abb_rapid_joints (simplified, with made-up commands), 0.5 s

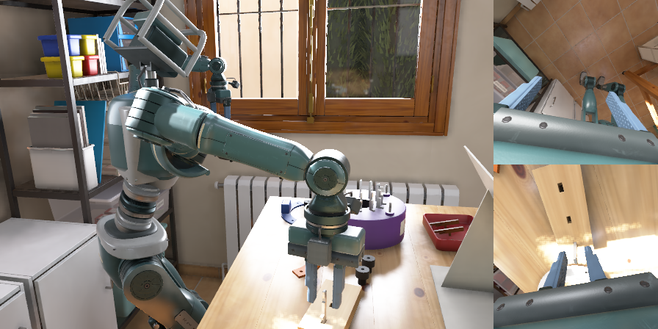R joints 56 131 -81 87 -67 74 -80, 81 -699 70, -2 -1 -100, 57 -82 0, 30. L joints -20 124 31 111 122 -85 35, 385 324 186, 0 0 -100, 0 -100 0, 110. Torso joints 389. Base. Camera -310 -1176 465, 46 85 -27, 88 -48 -3
T_ROB_R: MoveAbsJ [55.7,131.2,-81.5,87.0,-67.4,74.2,-80.4], v10, fine, tool0;
T_ROB_R: g_MoveTo 30.1;
T_ROB_L: MoveAbsJ [-19.8,124.0,30.8,110.9,122.2,-85.1,34.5], v10, fine, tool0;
T_ROB_L: g_MoveTo 110.0;
Set_torso [389.0];
Set_base [0.0,0.0,0.0];

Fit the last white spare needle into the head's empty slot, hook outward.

T_ROB_R: MoveAbsJ [55.8,131.1,-81.8,87.0,-67.5,73.9,-80.4], v10, fine, tool0;
T_ROB_R: g_MoveTo 0.0;
Set_base [-0.1,-0.1,0.0];
